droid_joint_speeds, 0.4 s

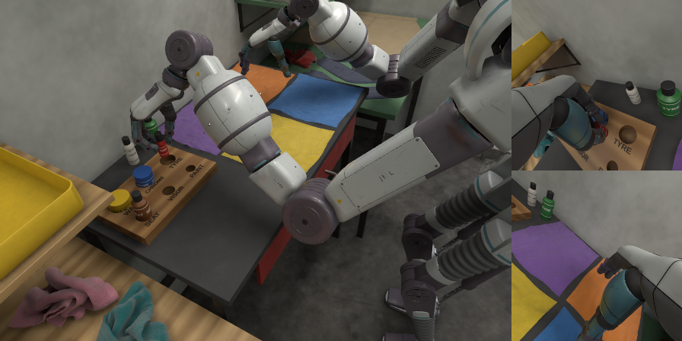R joints 42 26 -9 126 22 -103 22, 644 -240 970, 0 0 -100, 100 0 0, 119, tips 21 -14 152, 30 130 154, 6 130 155. L joints 62 9 -21 98 -11 -111 51, 805 170 981, 1 -1 -100, -75 -66 -1, 14, tips 22 -41 153, 30 -72 154, 6 -77 155. Torso joints 483. Base. Camera 306 802 1560, 26 -68 -68, -95 -30 -7

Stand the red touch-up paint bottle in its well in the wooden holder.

[0.01, 0.00, 0.00, 0.00, 0.00, 0.00, 0.00, 0.00, 0.000, 0.000, 0.000, 0.000, 0.000, 0.000, 0.000, 0.000, 0.000, -0.21, -0.11, 0.03, 0.29, -0.22, -0.11, -0.09, 1.00, 0.000, 0.000, 0.000, 0.000, 0.000, 0.000, 0.000, 0.000, 0.000, -0.002, 0.000, 0.000, 0.000]
